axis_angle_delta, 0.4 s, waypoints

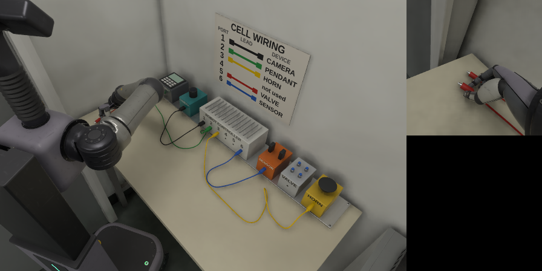R 430 157 12, -33 8 -94, 26 97 -1, 2, tips 13 27 104, 14 48 105, 5 37 60, -8 34 54. Base. Camera -305 -591 905, 65 23 -72, 33 -94 -1

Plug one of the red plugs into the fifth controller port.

position: 0.0 0.0 0.0; gripper: 0.0; thumb: 0.1 1.0 -0.3; index: 0.1 -0.9 -0.3; middle: 0.0 0.0 -0.5; ring: 0.0 0.0 -0.3
base: 0.0 0.0 0.0
